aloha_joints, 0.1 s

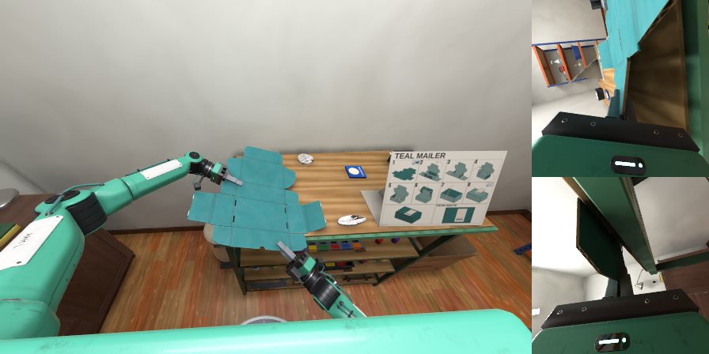R joints -19 25 -30 108 -8 26 122, 410 -68 31, 71 67 23, 0 32 -95, 3. L joints 68 32 -86 64 146 -67 156, 655 84 106, -23 -88 -41, 37 31 -88, 4. Torso joints 719. Base. Camera 135 -3 662, 71 -4 -71, -5 -100 0
[1.178, 0.562, -1.503, 1.121, 2.549, -1.169, 2.724, 0.04, -0.335, 0.442, -0.527, 1.886, -0.142, 0.453, 2.134, 0.03, 0.719, 0.000, 0.000, 0.000]

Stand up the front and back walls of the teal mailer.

[1.185, 0.566, -1.505, 1.135, 2.541, -1.160, 2.733, 0.00, -0.337, 0.436, -0.526, 1.882, -0.134, 0.461, 2.141, 0.00, 0.719, 0.000, 0.000, 0.000]
